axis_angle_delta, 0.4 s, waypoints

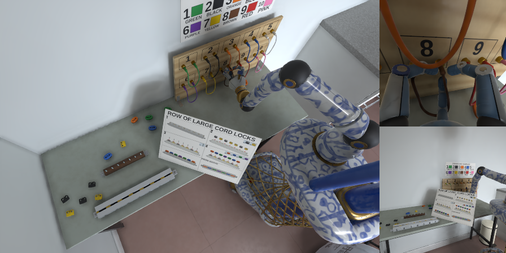R 631 232 135, 99 -6 -11, -10 -91 -40, 19, tips 0 -18 132, 15 9 132, -14 8 131. Base. Camera -9 707 1016, 38 -16 -91, -29 -96 4

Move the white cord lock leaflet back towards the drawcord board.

position: -7.3 -4.1 1.0; rotation: -0.27 -0.90 -0.34 0.1; gripper: 3.5; thumb: 0.0 -0.8 0.1; index: 0.7 0.4 0.0; middle: -0.7 0.5 0.1
base: 0.0 0.0 0.0
